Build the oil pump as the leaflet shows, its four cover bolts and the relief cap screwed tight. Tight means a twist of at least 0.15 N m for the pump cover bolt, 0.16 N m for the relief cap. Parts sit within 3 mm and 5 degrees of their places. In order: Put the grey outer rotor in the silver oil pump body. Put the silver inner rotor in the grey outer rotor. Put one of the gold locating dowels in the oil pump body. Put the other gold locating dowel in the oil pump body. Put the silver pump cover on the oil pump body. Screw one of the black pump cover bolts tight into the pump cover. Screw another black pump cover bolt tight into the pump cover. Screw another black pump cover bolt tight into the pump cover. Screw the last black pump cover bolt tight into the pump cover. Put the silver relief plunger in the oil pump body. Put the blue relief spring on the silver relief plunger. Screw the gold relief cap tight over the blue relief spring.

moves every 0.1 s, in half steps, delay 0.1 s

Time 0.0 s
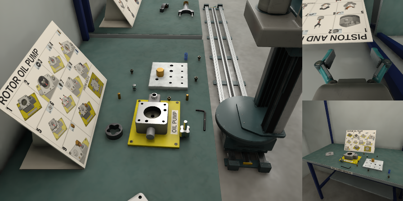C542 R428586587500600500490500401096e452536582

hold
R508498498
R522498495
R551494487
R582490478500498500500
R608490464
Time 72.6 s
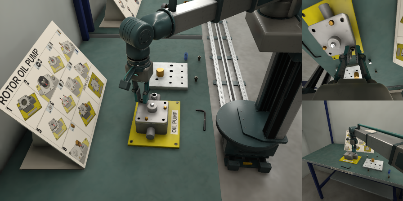C542 R490632397500600500407500536017e509577413

R500500500500492500500
R500500500500452500500
R500500500500404500500
R500500500500368500500
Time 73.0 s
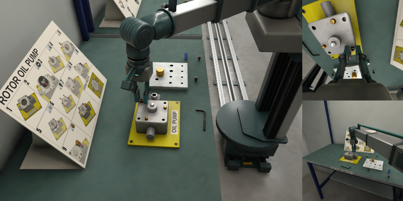C542 R490632397500600500401500515017e509577413

R500500500500352500500
R500500500500348500500
R500500500500346500500
R500500500500346500500
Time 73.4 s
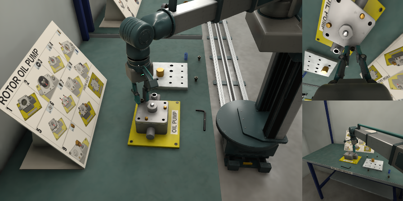C542 R490632397500600500423500436017e509577413

R500500500500346500500
R500500500500348500500
R500500500500348500500
R500500500500348500500
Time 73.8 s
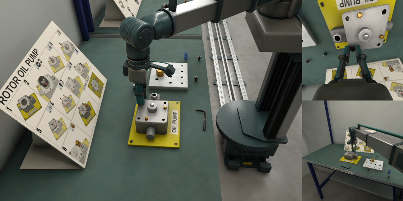C542 R490632397500600500500500400017e509577413

R500500500500346500500
R500500500500346500500
R500500500500346500500
R500500500502346501500
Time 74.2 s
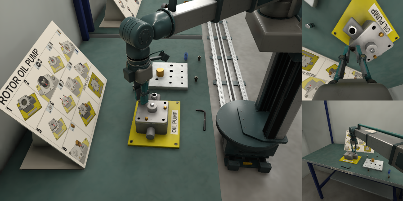C542 R490632397500600500577500436017e508577413

R500500500502346501500
R501500498500346500500
R501500498500348500500
R500500500500348500500
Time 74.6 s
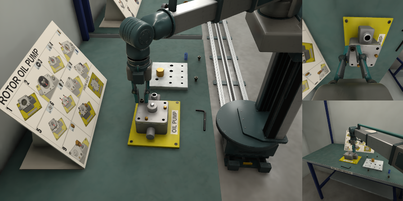C542 R490632397500600500598500518017e508577413

R500500500499348502500
R500500500500346500500
R500500500500346500500
R500500500500346500500
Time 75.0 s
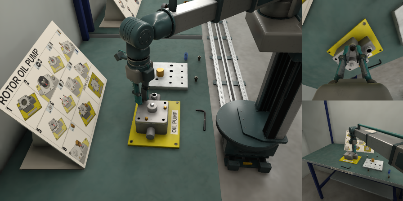C542 R490632397500600500550500587017e509577413

R500500500500354500500
R500500500500396500500
R500500500500442500483
hold
